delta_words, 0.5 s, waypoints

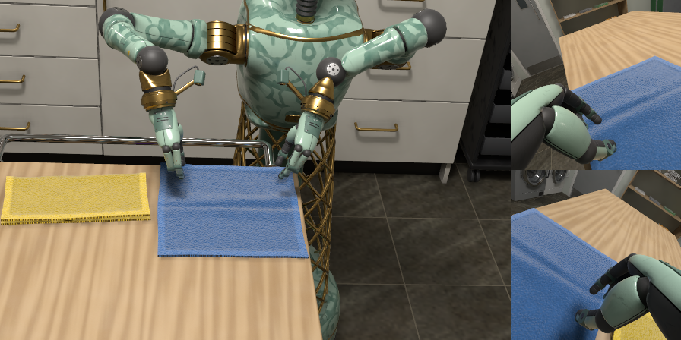R -70 948 1253, 27 96 1, 2 0 -100, 14, tips 13 20 104, 13 59 105, 5 36 62. L 116 949 1270, -47 88 -5, -12 0 99, 15, tips 13 -20 104, 12 -59 105, 6 -36 62. Camera 1869, 4 60 80, 100 -7 0

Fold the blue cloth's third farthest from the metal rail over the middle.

R right 14 down 15 near 145 tipnear 1 cw 8 tipright 8 close 1t500500500i499501500m500500500 L right 11 down 15 near 144 tipnear 1 ccw 4 tipleft 7 close 1t500500500i500500500m500500499
